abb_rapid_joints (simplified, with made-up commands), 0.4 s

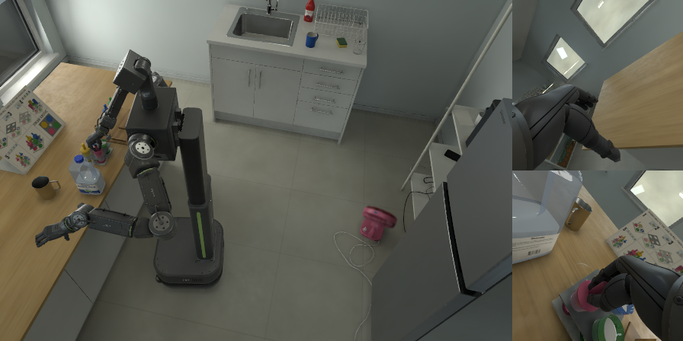R joints 68 56 -112 111 14 -41 83, 464 -193 104, 3 4 -100, 97 26 4, 6, tips 12 27 104, 20 44 106, 5 47 104, -9 36 47, -18 35 43. L joints -63 56 59 131 43 -45 38, 384 479 319, 33 8 -94, -91 -25 -34, 81, tips 12 8 104, 18 -87 105, 3 -88 106, -10 -88 102, -24 -87 86. Torso joints 924. Base. Camera -336 1173 1611, -4 -64 -77, -100 0 5
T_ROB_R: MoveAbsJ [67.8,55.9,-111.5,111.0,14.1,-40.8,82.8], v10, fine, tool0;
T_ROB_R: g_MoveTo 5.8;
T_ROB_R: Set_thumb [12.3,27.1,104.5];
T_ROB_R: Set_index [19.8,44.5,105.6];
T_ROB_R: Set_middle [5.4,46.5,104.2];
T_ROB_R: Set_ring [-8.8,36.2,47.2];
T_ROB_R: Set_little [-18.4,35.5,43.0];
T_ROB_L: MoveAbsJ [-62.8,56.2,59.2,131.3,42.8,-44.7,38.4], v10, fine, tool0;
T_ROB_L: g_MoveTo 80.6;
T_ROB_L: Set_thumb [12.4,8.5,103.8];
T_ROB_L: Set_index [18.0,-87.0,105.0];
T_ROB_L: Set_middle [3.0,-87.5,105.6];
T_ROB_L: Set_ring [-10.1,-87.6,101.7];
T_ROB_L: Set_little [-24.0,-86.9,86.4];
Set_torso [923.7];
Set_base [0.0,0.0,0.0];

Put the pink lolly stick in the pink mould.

T_ROB_R: MoveAbsJ [68.0,56.1,-111.5,111.5,14.4,-41.3,82.6], v10, fine, tool0;
T_ROB_R: g_MoveTo 14.3;
T_ROB_R: Set_thumb [12.2,22.6,104.5];
T_ROB_R: Set_index [19.9,50.7,105.2];
T_ROB_R: Set_middle [5.4,52.6,104.4];
T_ROB_R: Set_ring [-9.1,35.6,46.7];
T_ROB_R: Set_little [-18.1,35.5,43.1];
T_ROB_L: MoveAbsJ [-62.8,56.1,59.3,131.4,42.9,-44.7,38.3], v10, fine, tool0;
T_ROB_L: Set_thumb [12.3,8.5,103.8];
T_ROB_L: Set_index [18.0,-88.1,104.9];
T_ROB_L: Set_little [-24.2,-87.4,86.1];
